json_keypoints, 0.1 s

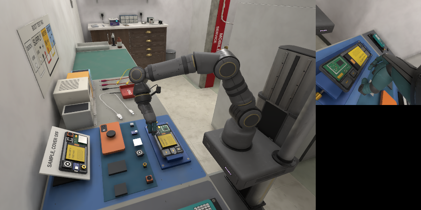R 474 -31 48, 0 1 -100, 0 100 1, 17, tips 14 18 91, 14 58 92, 5 37 62. Base. Camera 616 469 503, -27 -80 -54, -95 32 1
{"arm": {"points": [474.2, -31.3, 168.2, 474.5, -49.0, 48.1, 474.4, -12.0, 48.3], "thumb": [13.9, 17.9, 90.6], "index": [14.4, 57.9, 91.8], "middle": [5.5, 37.0, 62.3]}, "base": [0.0, 0.0, 0.000]}

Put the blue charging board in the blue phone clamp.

{"arm": {"points": [507.3, -60.7, 159.9, 507.9, -77.2, 39.8, 507.9, -43.2, 40.0], "thumb": [13.9, 20.9, 90.6], "index": [14.7, 57.3, 91.8], "middle": [5.5, 37.0, 62.5]}, "base": [0.0, -0.1, 0.000]}
